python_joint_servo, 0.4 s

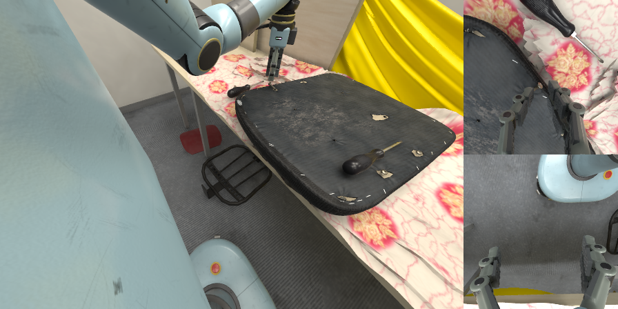R joints -24 0 133 0 -106 0, 217 -242 743, 0 0 -100, 0 100 0, 104. L joints 40 26 67 21 -106 -59, 552 458 844, 1 0 -100, 75 66 0, 22. Torso joints 434. Camera 116 63 1104, 34 52 -78, 83 -55 0
right.servo_j([-0.427, 0.003, 2.314, 0.002, -1.842, 0.002])
right.gripper.move(0.104)
left.servo_j([0.704, 0.452, 1.163, 0.370, -1.850, -1.024])
left.gripper.move(0.022)
torso.move(0.434)

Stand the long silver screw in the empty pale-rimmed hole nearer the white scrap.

left.servo_j([0.708, 0.461, 1.139, 0.375, -1.830, -1.770])
